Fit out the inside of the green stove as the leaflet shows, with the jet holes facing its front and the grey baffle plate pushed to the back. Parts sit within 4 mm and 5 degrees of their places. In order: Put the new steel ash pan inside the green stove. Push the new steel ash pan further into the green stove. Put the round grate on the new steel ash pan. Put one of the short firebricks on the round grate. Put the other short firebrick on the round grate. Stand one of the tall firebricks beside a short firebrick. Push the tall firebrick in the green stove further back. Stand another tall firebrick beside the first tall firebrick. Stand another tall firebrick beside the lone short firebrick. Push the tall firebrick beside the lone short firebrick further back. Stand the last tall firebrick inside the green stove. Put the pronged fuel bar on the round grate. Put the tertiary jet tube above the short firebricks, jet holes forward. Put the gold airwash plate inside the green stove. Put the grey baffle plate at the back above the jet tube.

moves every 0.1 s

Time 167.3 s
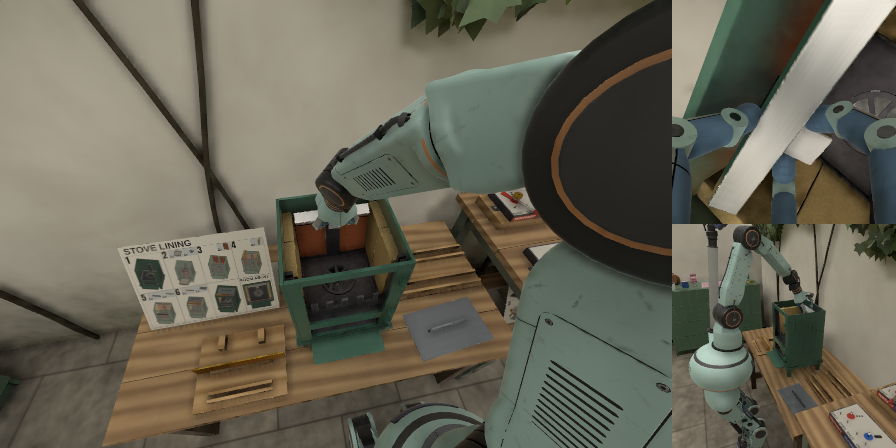C549 R497621363490587548517549414033t500474646i520512645m480512645e538512274 E490549

R500507501
R500505501
hold
hold
hold
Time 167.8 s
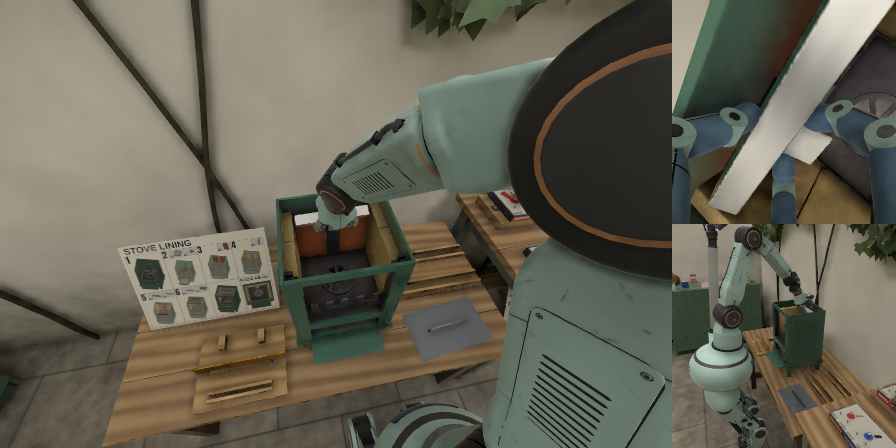C549 R497622363490587548517549414033t500474646i521511645m480511645e538512276 E490549

R500501500t500515494i489490494m511490494
Rt500501500i499500500m500500501
Rt500498500i502501500m498501500
Rt500496500i503502500m497502500
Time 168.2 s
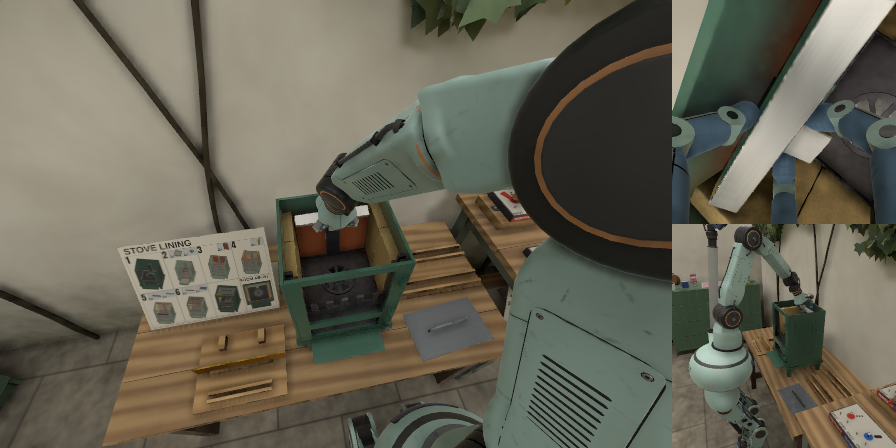C549 R497622363490587548517549415037t500471647i522513646m478513646e538512276 E490549

Rt500494500i506503500m494503500
Rt500495500i507504501m493504500
Rt500498500
Ri502502501
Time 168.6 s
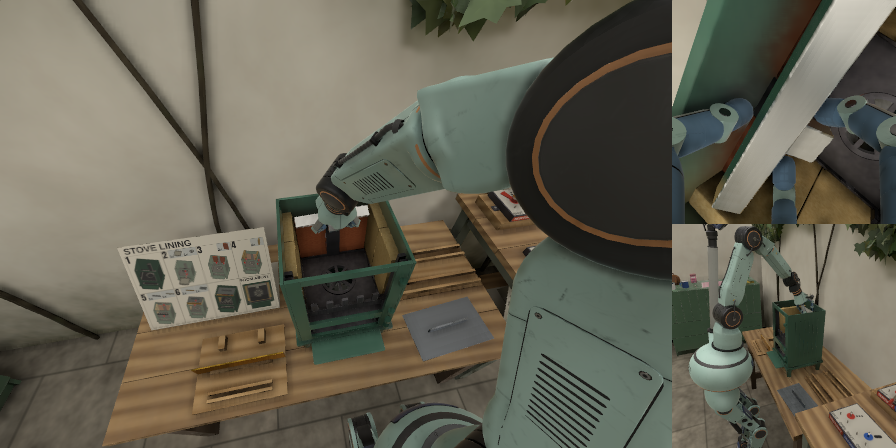C549 R497623363490587548517549414050t500467647i529517647m472517646e537512276 E490549

Rm499500500
Ri500499500
hold
Rm500498501
R500499500502501501500
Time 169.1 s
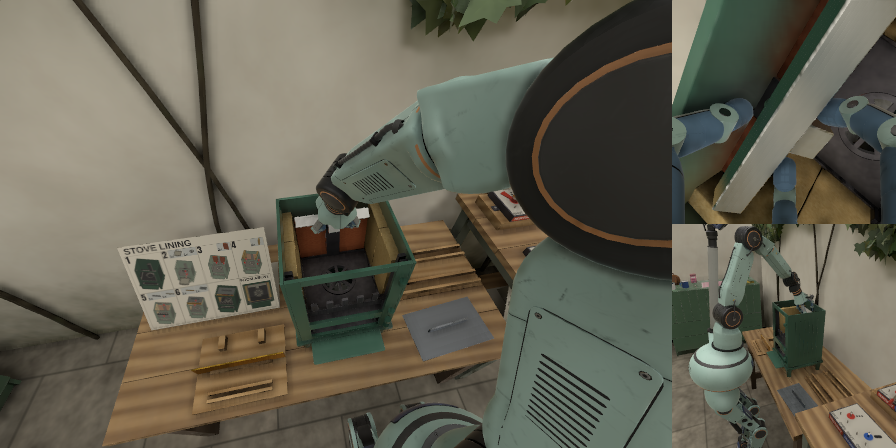C549 R497623363490587548517549414051t500467647i529518647m471517646e537512276 E490549

R501498500504501501500i500498500
R501498500505500501500i500498499
R501498499507500501500
R501497499508500501500i500498499m501498499
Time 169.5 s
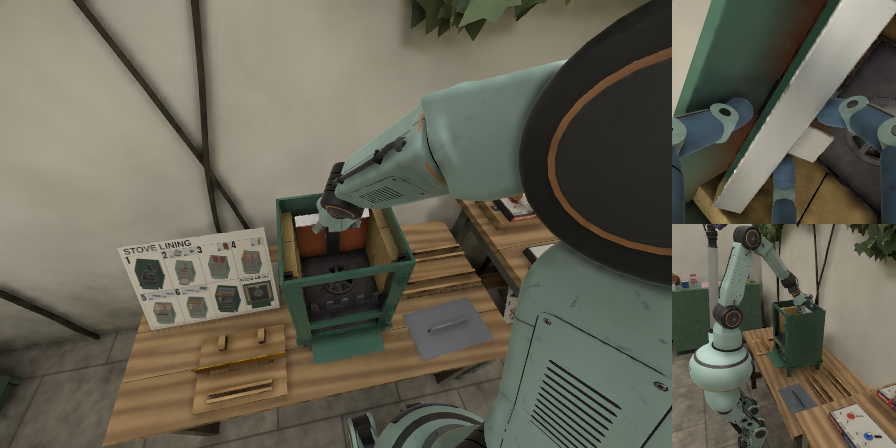C549 R498622363489583555515556418051t500467647i529517646m471517647e538512274 E490549

R501497498509500501500i500498500
R501498498509501502500m501498499
R500498500508500502500
R499499502507500501500
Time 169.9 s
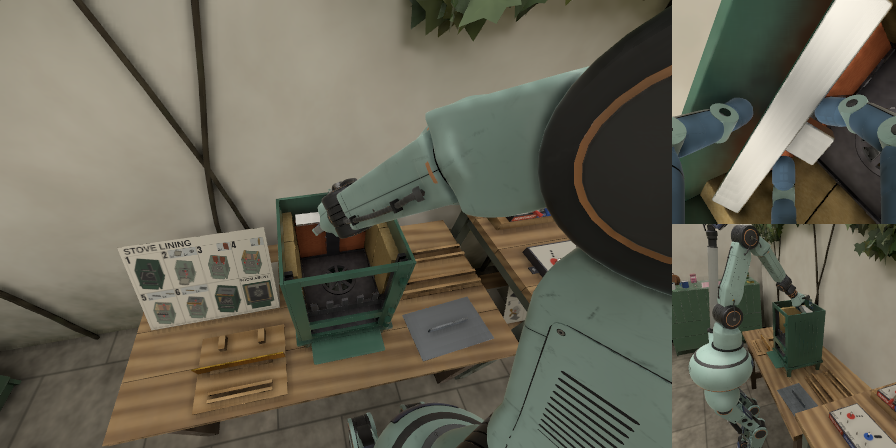C549 R498621363487575564514566426050t500467647i529516647m472516646e539511272 E490549

R499500502507500501500
R499500503507500502500
R500501502507500502500
R500501502507500501500i500501500m500501500
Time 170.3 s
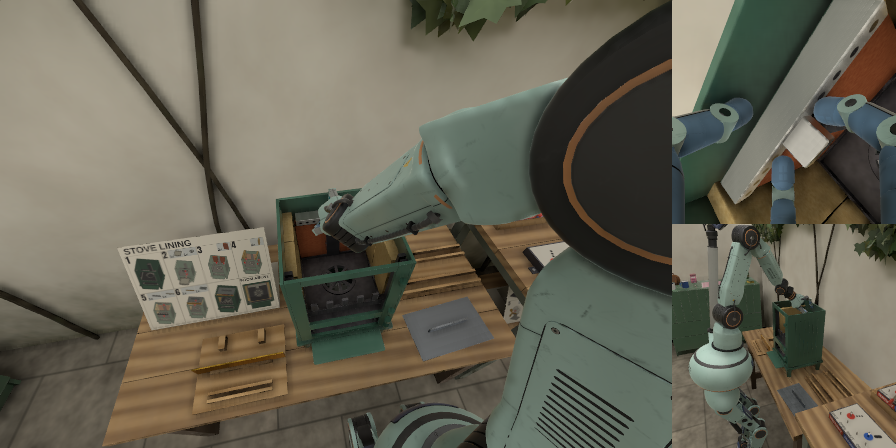C549 R498621363486569571512572432049t500467647i529516646m472515646e538511273 E490549

R499501502506500501500
R499501502506500501500
R499501502505500501500
R499501501504500501500
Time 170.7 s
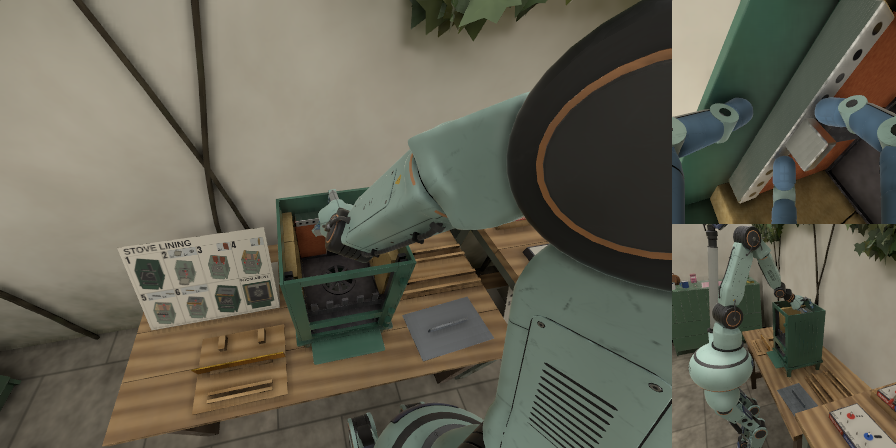C549 R497621365485562577511579439050t500467647i529517646m472517646e536512275 E490549

hold
Rm499500500
hold
hold
R500494498i499499500m499499501
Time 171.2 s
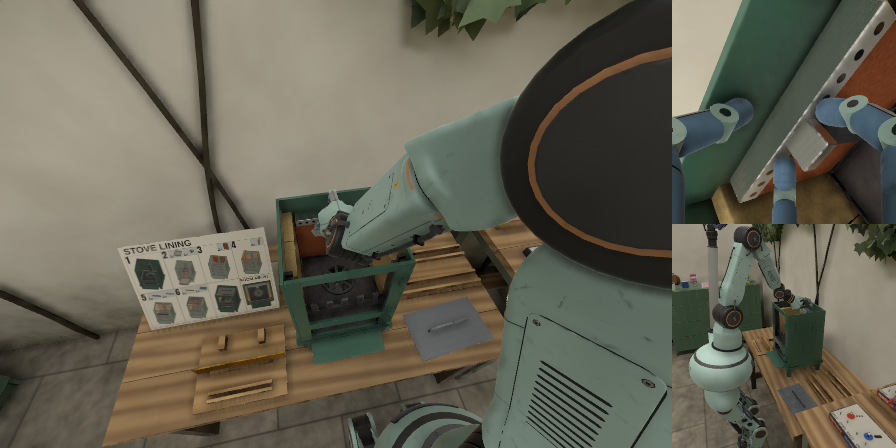C549 R497621365485560578511580441050t500467647i529517646m472517646e536512275 E490549

R501486495t500506500i495497500m504497500
R499480491499500500500t500512500i490494500m510494500
R495476488498500500500t500512500i490494500m511494500
R483474486496501499500t500505500
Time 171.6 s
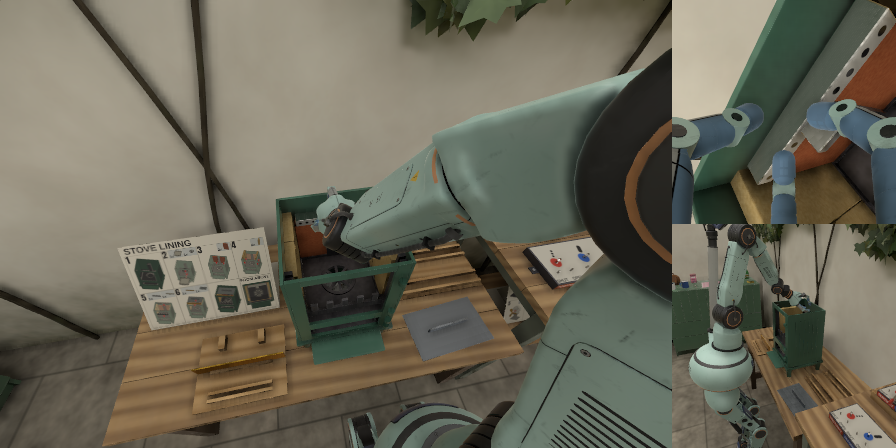C549 R497615362485561578511579440036t500475647i523514647m477513647e540509267 E490549

R471474484494501499500t500507497i491495496m509495496
R461476481492500500500t500503500i496498500m504498500
R456478479491500500500t500508497i491495496m509495496
R453482479489500499500t500513494i484491491m517490491
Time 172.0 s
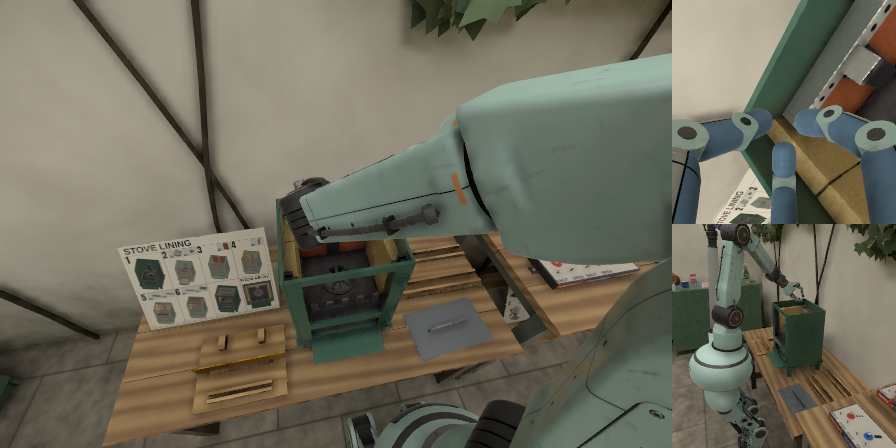C549 R484603354486568572511574433019t500482646i515509645m485509645e542508262 E490549

R451487478488500498500t500502499i498498499m503498499
R451496478487499498500t500505498i494496497m506496497
R452505477486499499500t500492505i509506506m491506506
R458518477486499499500
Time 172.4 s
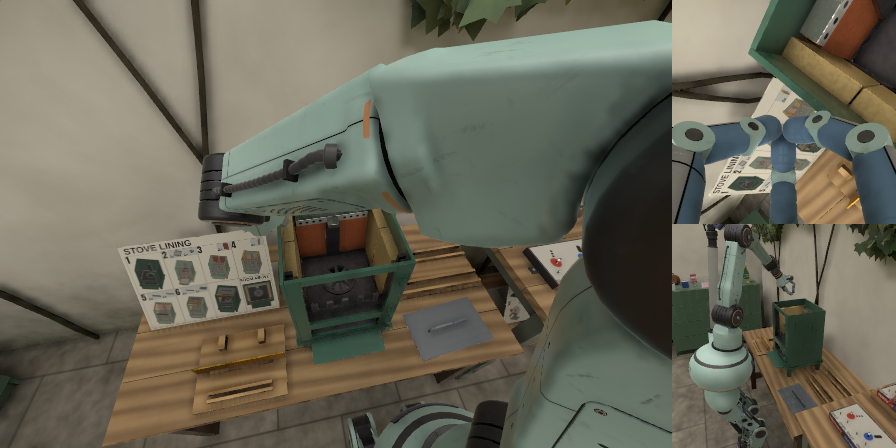C549 R460600342488581557513558420003t500489643i508504642m493504643e533510265 E490549

R464530478487499498500m492505504
R471539478488499498500
R476544477489499498500
R481545477490499498500
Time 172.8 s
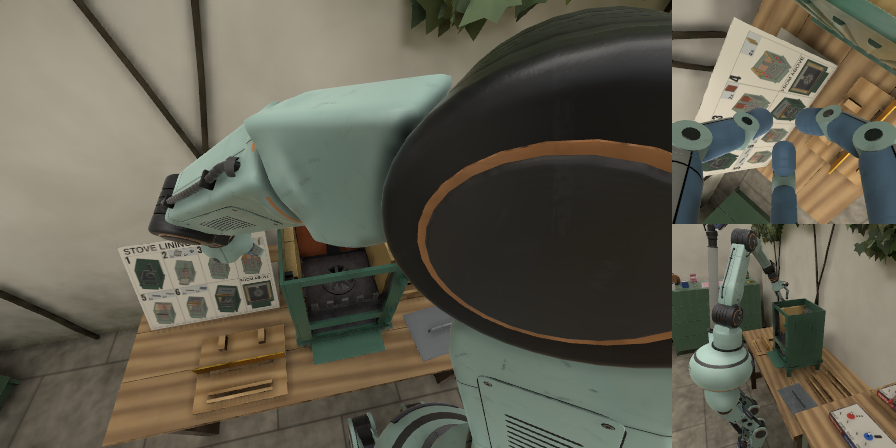C549 R447616332490591541516542411019t500482647i515509647m485509647e519516271 E490549

R483545476491499499500
R484546476492500499500
R485547476492500498500
R486547477492500498500
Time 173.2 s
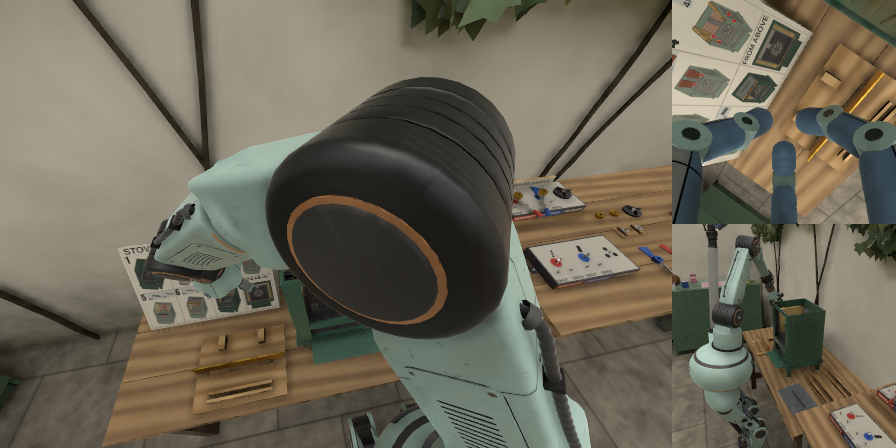C549 R439636321493595529517530406020t500482647i516509647m485509647e506524275 E490549

R487547477492500499500
R489547477492500499500
R489548476492499499500
R490548477492499499500
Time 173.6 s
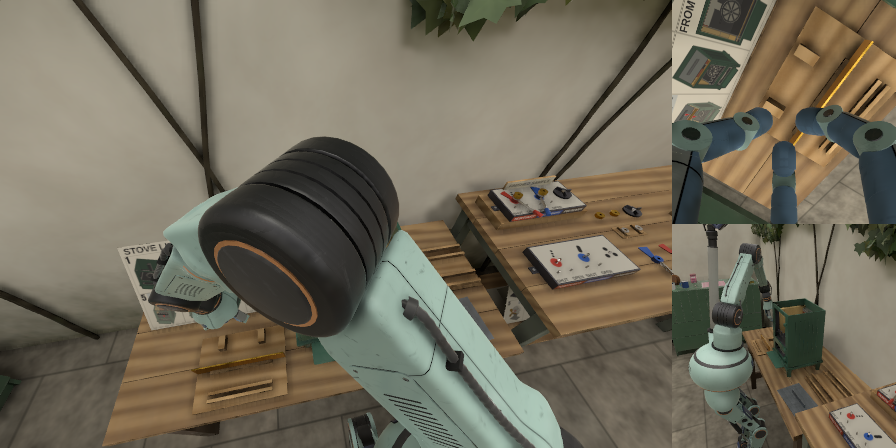C549 R434657310496598518518518403020t500482647i516509647m485509647e494534278 E490549

R490549478492500499500
R491549479493500499500
R492548480493500499500
R494544483494500499500
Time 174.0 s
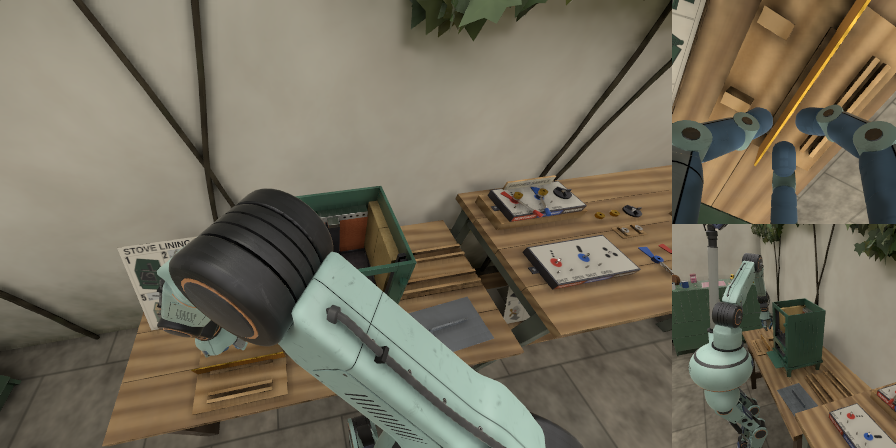C549 R430679301498600507518507402020t500482647i516509647m485509647e483548281 E490549

R495539488494500499500
R496528492496500500500
R498519496497500500500
R500509498
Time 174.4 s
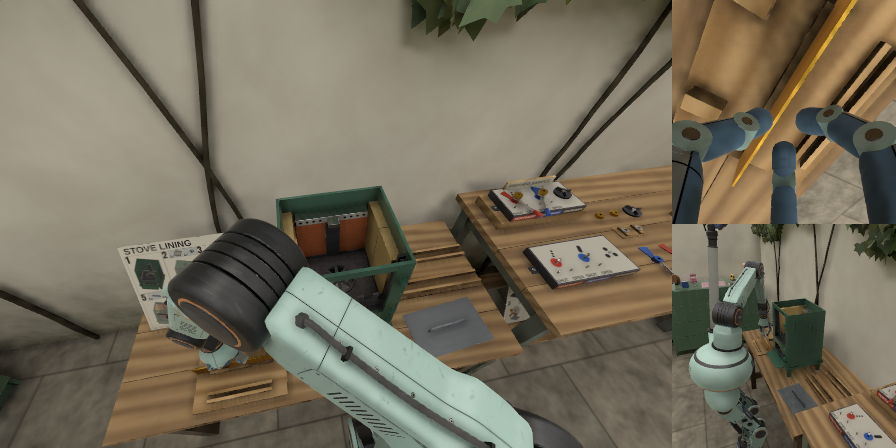C549 R428692297500600500519501402020t500482647i516509647m485509647e477559283 E490549

hold
R500500500
R500500500
R500501500
R499506499
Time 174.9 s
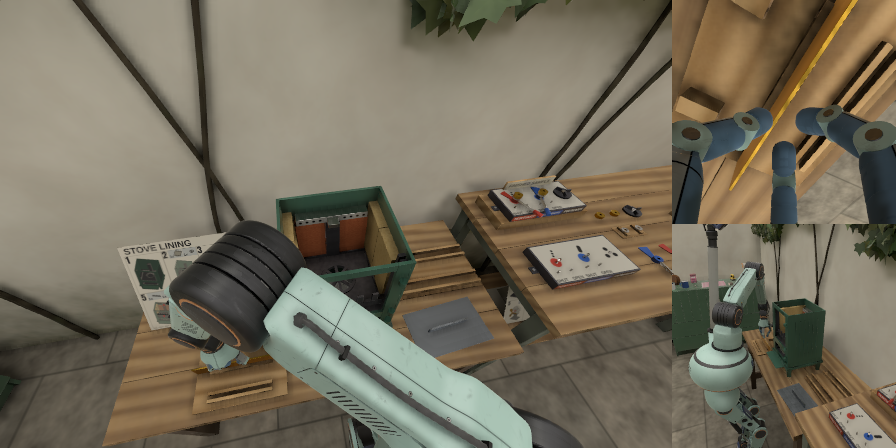C549 R428693296499600500519500402020t500482647i516509647m485509647e477559283 E490549

R499513499
R499519499
R498521500t500506500i496497500m504498500
R499519500
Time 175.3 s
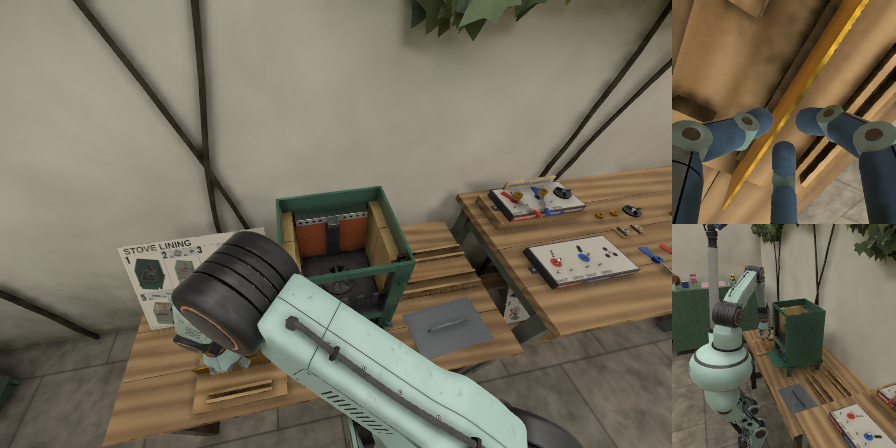C549 R428700296500600500519500402019t500483647i515509647m485509647e474565283 E490549

R500514500t500506500i495497500m504498500
R500508500t500506500i495497500m504497500
Rt500506500i495497500m504497500
R500500500t500501500i495497500m505497500
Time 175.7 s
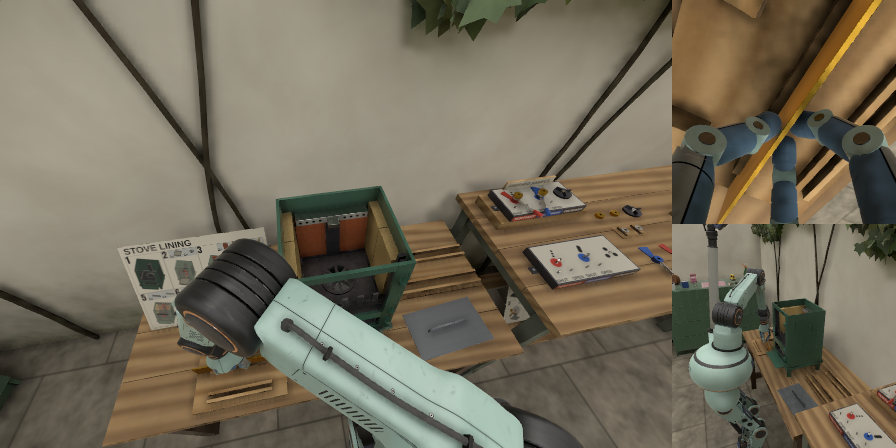C549 R428704296499600500519500402007t500489648i510507648m490507647e473568284 E490549

Rt500500499i494496499m503498500
Rt500508496i493495496m506496496
Rt500518491i483489487m517489488
Rt500527484i474484477m526484478
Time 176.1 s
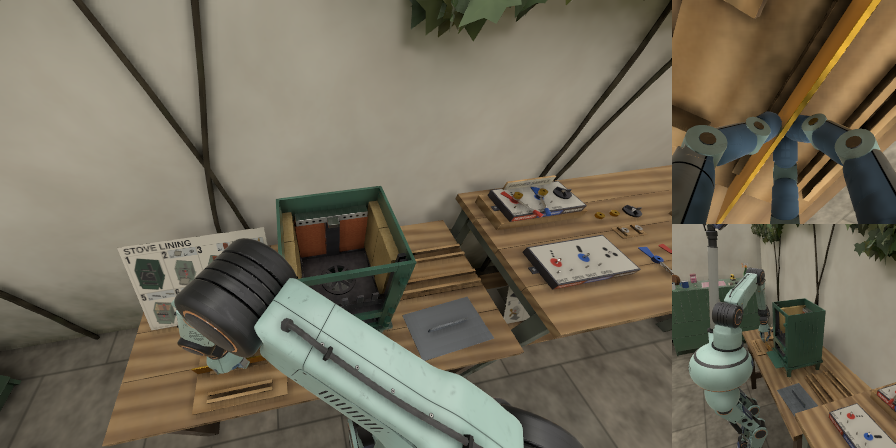C549 R428704296499600500519500402002t500490647i506505647m493505646e473568284 E490549

Rt500528482i472482474m528482475
hold
hold
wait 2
R500498500
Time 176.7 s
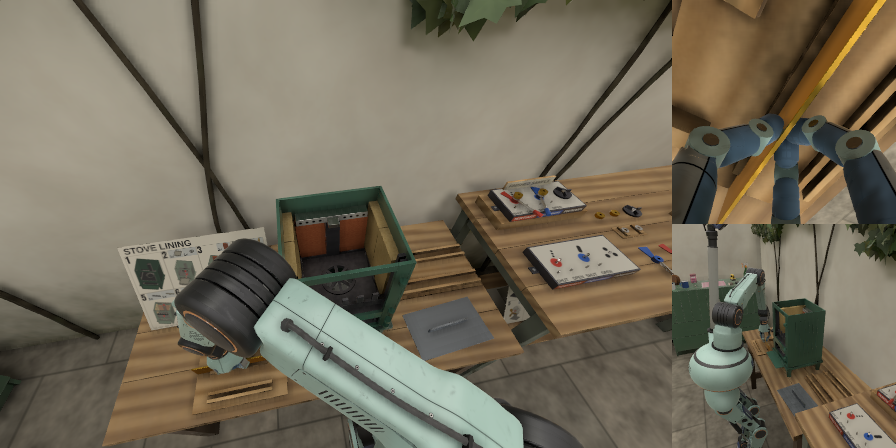C549 R428704296499600500519500402000t500492647i504506646m494506646e473568284 E490549

hold
hold
hold
R500492500
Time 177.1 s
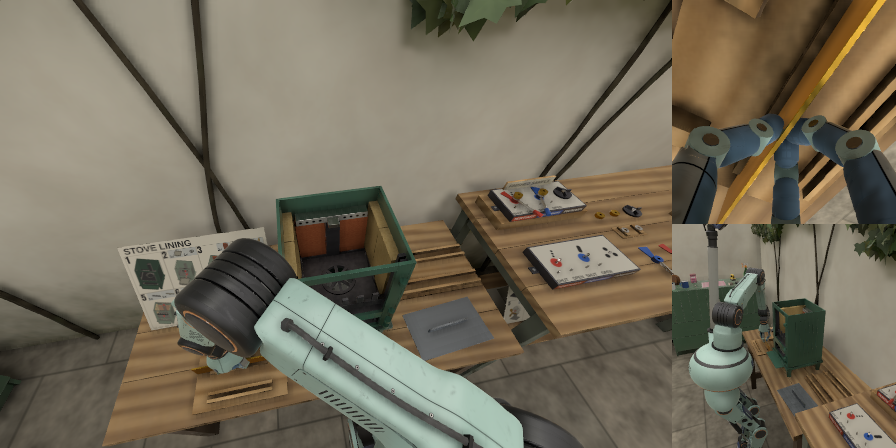C549 R428704296499600500519500402000t500492647i504506646m494506646e473568284 E490549

R500483500
R501472500
R503462500499500499500
R506453500498500498500
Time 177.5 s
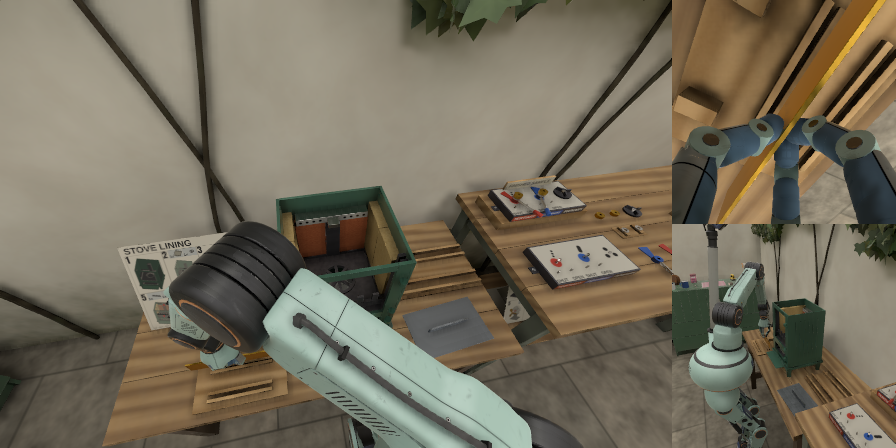C549 R429691296500600499519499402000t500492647i504506646m494506646e477559283 E490549

R510448500498500498500
R512446500498500498500
R513446501498500497500
R514446501497500497500
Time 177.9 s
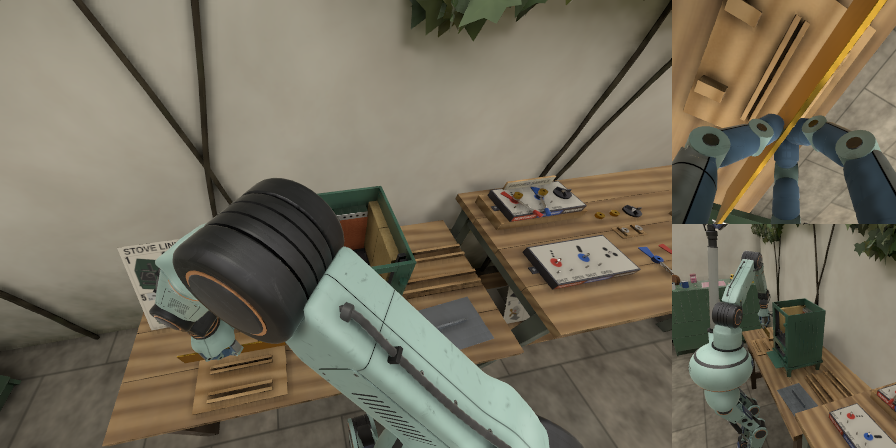C549 R434668296503600497519496402000t500492647i504506646m494506646e486543280 E490549

R515447501497500498500
R516447501497500498500
R518447502498500498500
R519448502498500498500
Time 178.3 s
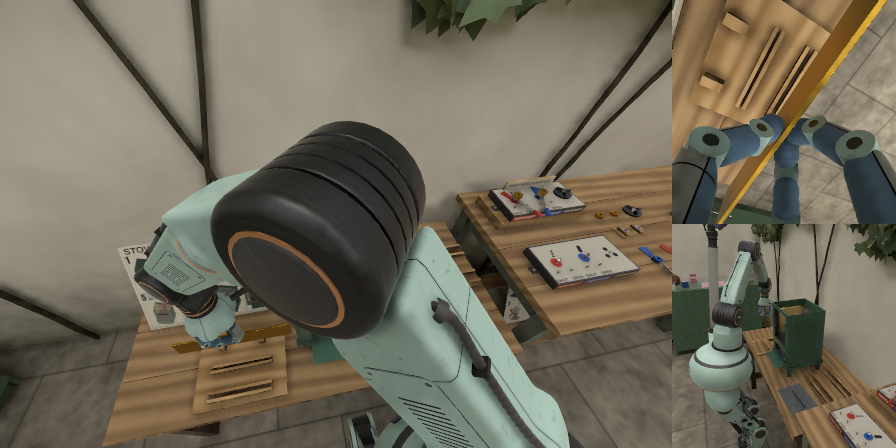C549 R441645297505600493518492402000t500492647i504506646m494506646e499529277 E490549

R521449503497500499500
R524451505497500499500
R528453506497500499500
R532455507498500500500
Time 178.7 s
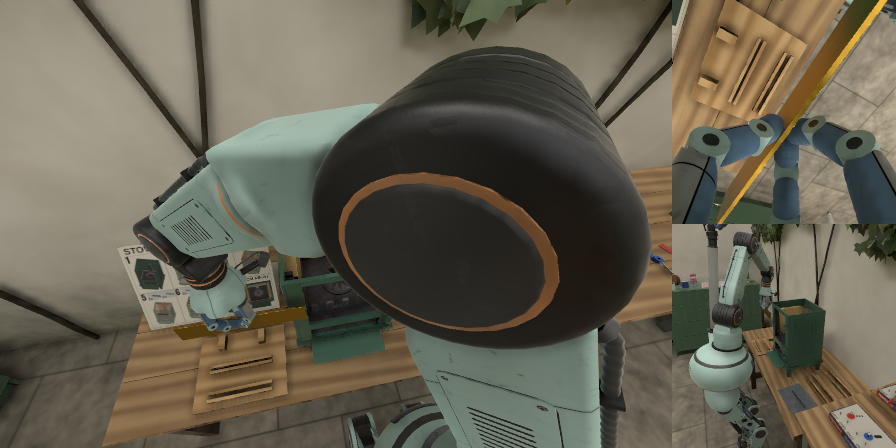C549 R453624299505599489518488402000t500492647i504506646m494506646e514519273 E490549

R533456507498500501500
R535457506
R536459506500500501500
R539462508501500501500
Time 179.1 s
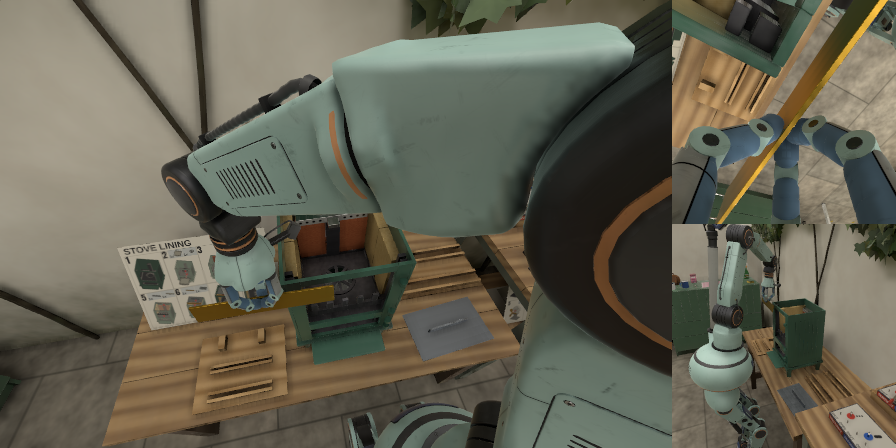C549 R468607301502599489519488402000t500492647i504506646m494506646e531511266 E490549

R541466511
R544471515502500500500
R544476519502500501500
R545483524503500501500
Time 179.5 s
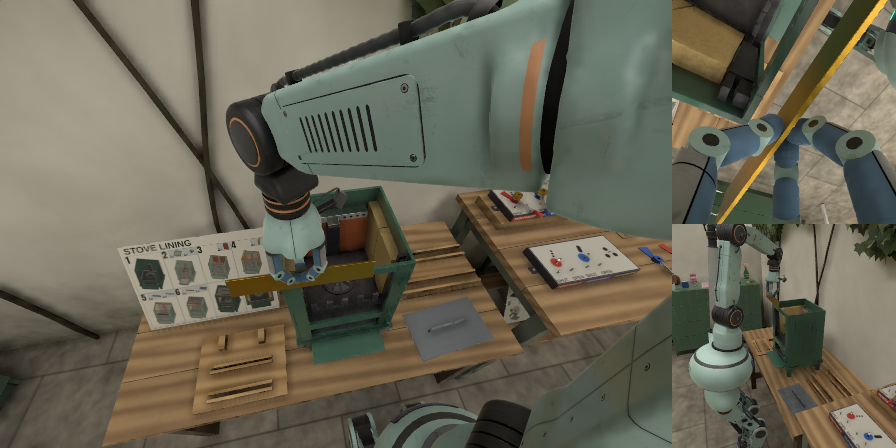C549 R487595308500600491519491402000t500492647i504506646m494506646e545507258 E490549

R544490528503500500500
R540496527503500500500
R534501524503500500500
R523503518503500499500
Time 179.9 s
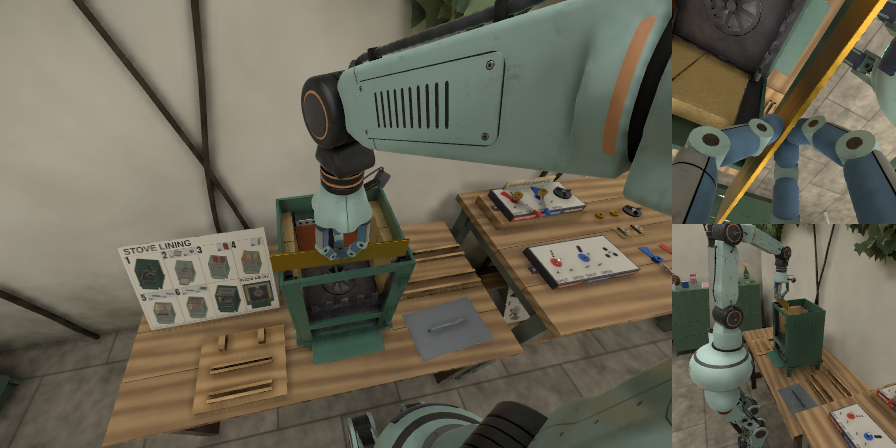C549 R503594319499600495519495402000t500492647i504506646m494506646e550506254 E490549

R514504512
R507503507502500499500
hold
hold
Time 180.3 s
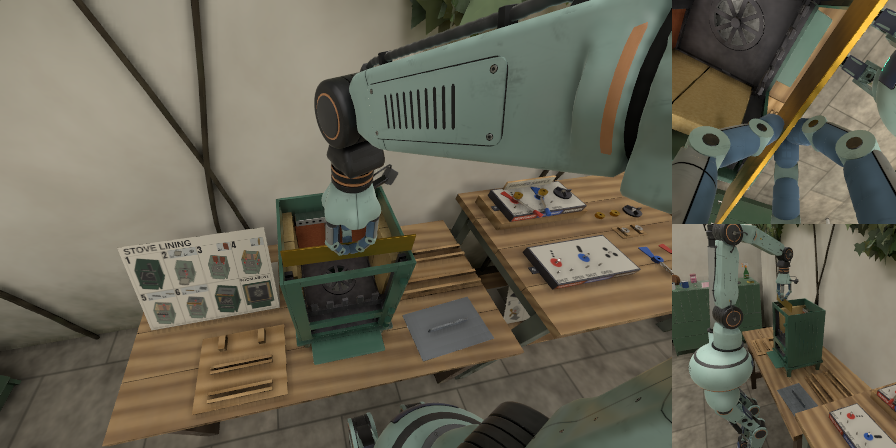C549 R506595322500600497519497402000t500492647i504506646m494506646e550506254 E490549

hold
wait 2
R500500500
hold
hold
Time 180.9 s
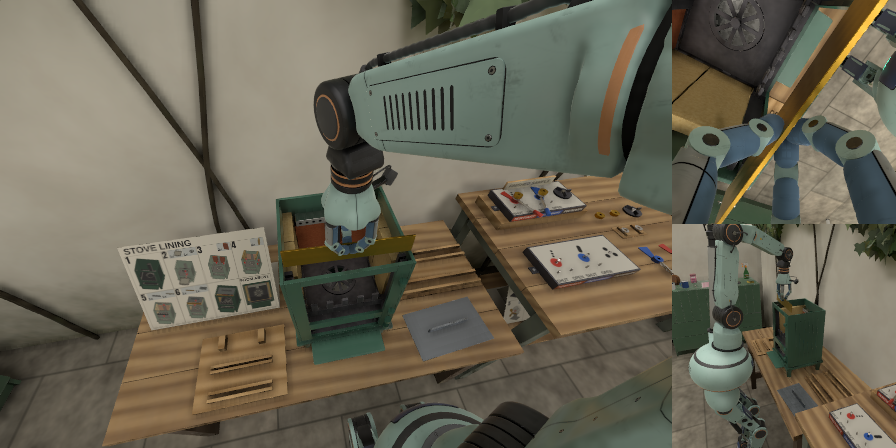C549 R505596322500600497519497402000t500492647i504506646m494506646e550506254 E490549

hold
R499503499501499500500
R499506498502499500500
R499509498502499499500
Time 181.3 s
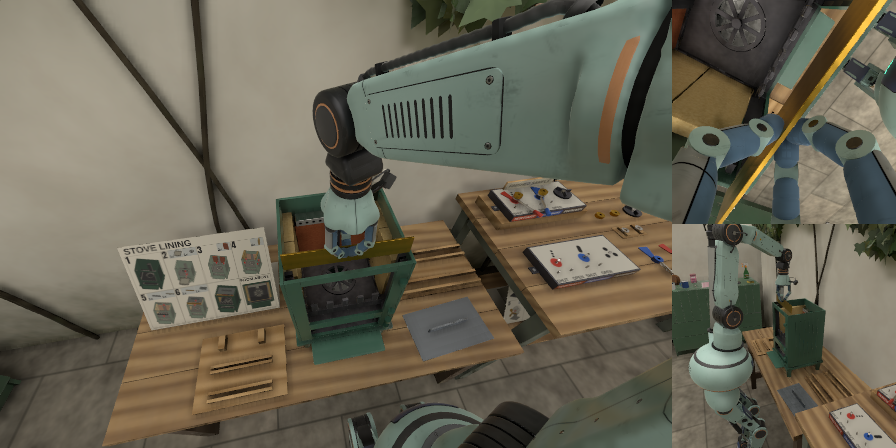C549 R505598321500600499520499402000t500492647i504506646m494506646e550506254 E490549

R499510498502499499500
R499512499
R500512500
R500512500
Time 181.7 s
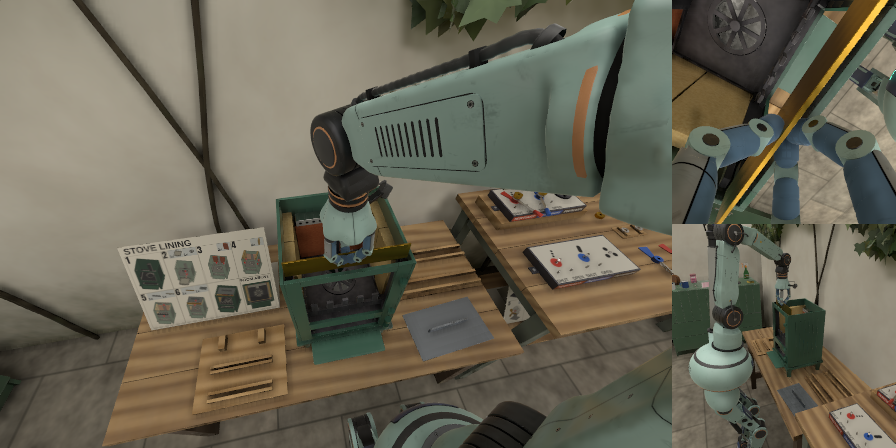C549 R505604321501600500520500402000t500492647i504506646m494506646e549506255 E490549

R500510500499500500500
R500510500497500500500
R500510501495500499500
R500509501495500499500
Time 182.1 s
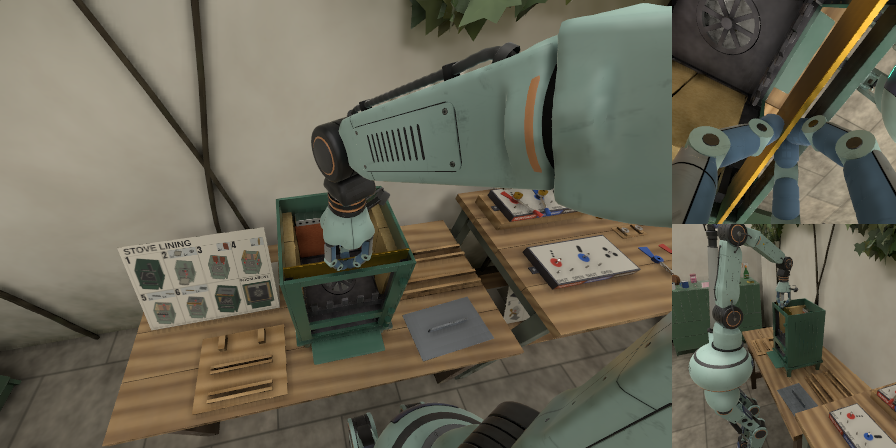C549 R505608321502600495520495402000t500492647i504506646m494506646e547507259 E490549

R500508501495500499500
R500507500495500499500
R500507500496500499500
R500505500
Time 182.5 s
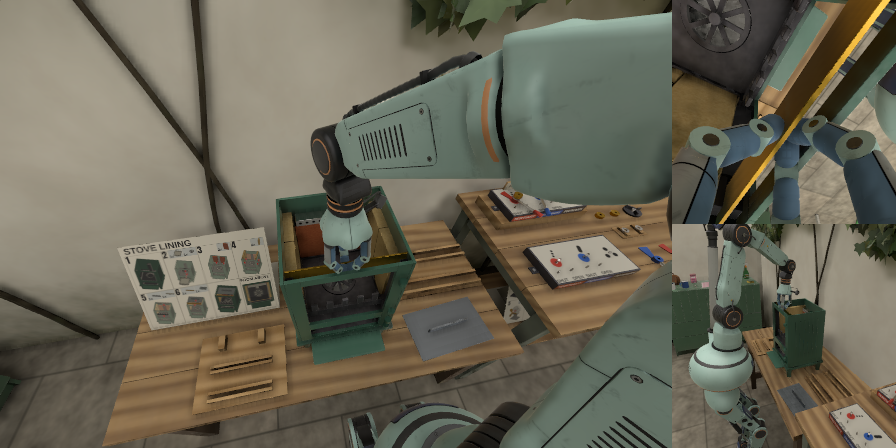C549 R505611321503599489520488403000t500492647i504506646m494506646e544508263 E490549

hold
hold
R500503500t500514492i485490489m515490489
Rt500501500i499500500m501500500
Rt500498500i502501500m498501500
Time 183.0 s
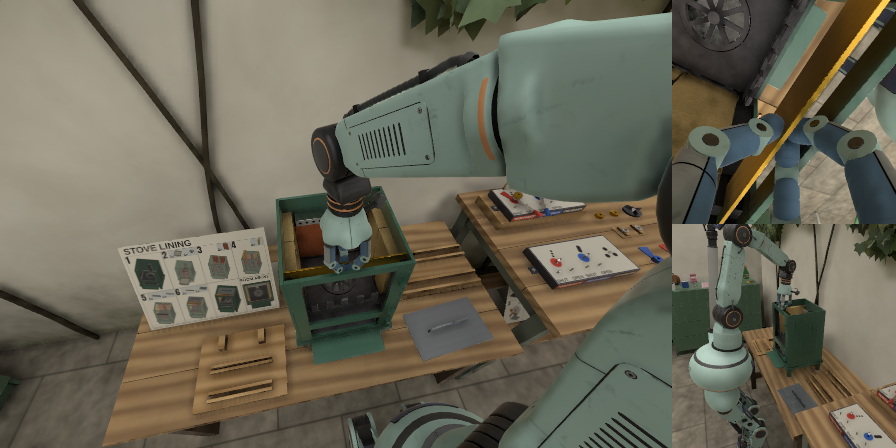C549 R505611321503599488520488403001t500492647i505507646m494506646e543508264 E490549

R500502500t500496500i503502500m496502500
R500497500t500494499i506502499m494502499
R500490500i507501500m492502500
R500486501i507500500m492501501
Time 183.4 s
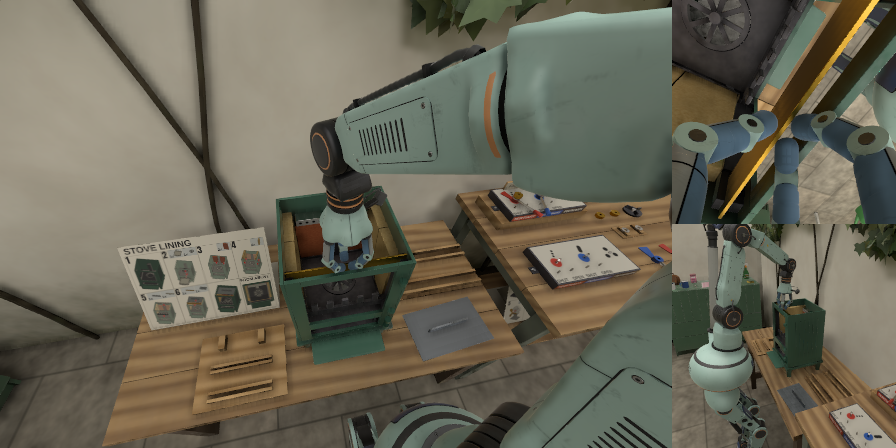C549 R505609322503599489520488403013t500485647i511509646m488509646e544508263 E490549

R500486501t500499500i504499500m496500501
R500492501i501499500m500499500
hold
R500500500
Rm501499500
R501500500t500494500i505503500m495503500
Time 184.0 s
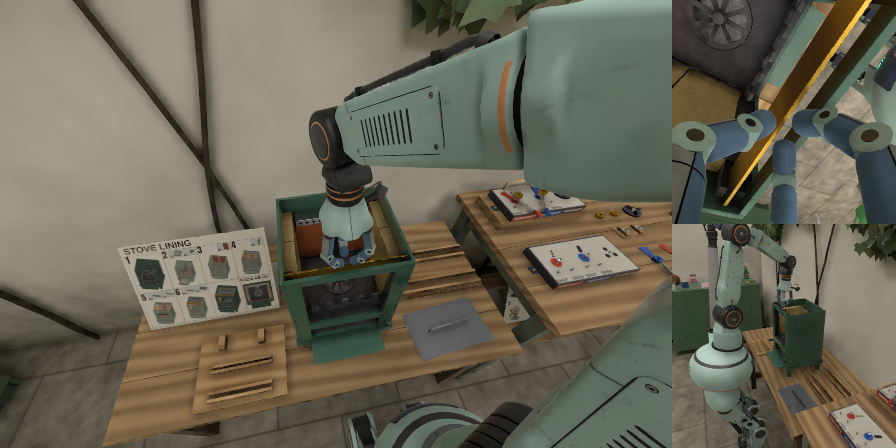C549 R505606322503599489520488403015t500485647i513508646m486508646e545507262 E490549

R504499501499502500500
R508497501499505500500
R514496502499509500500
R520494503499513500500
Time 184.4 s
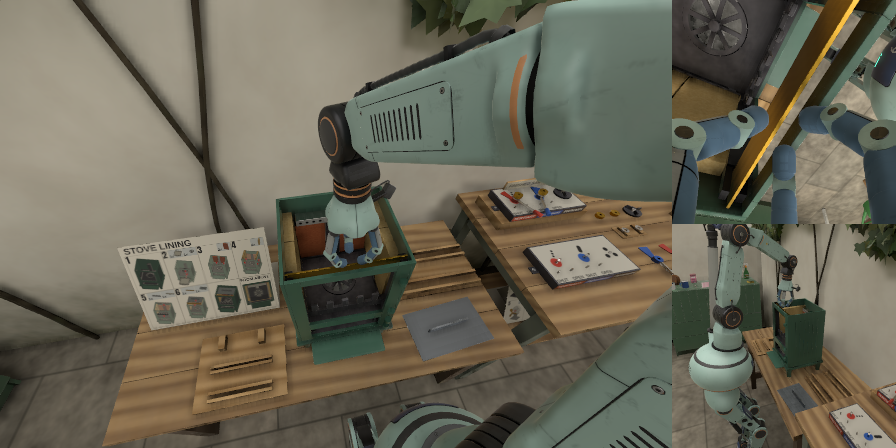C549 R508605322502599488513487402026t500479647i518510646m482511646e546507261 E490549

R525493504499516499500
R528493505499518499500
R530493504499519499500
R531494504499519499500
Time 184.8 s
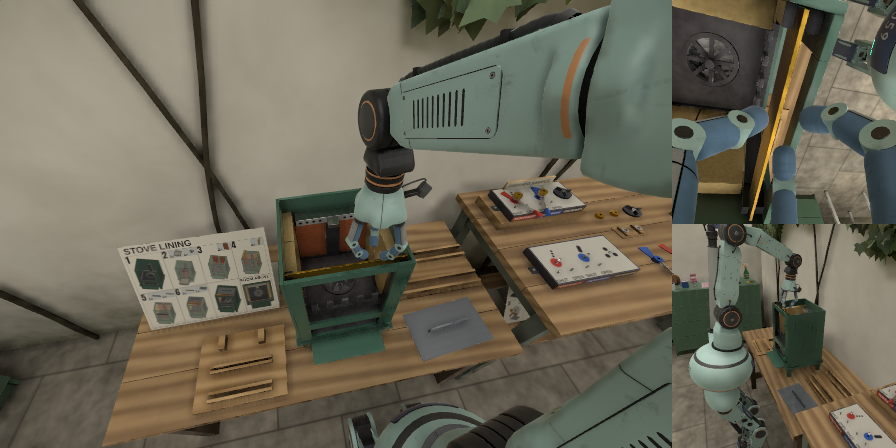C549 R520602324499599486486486402027t500479647i518511646m481511646e548506258 E490549

R530495504499519499500
R529496504499519499500
R529498503498519499500
R529500503498519499500
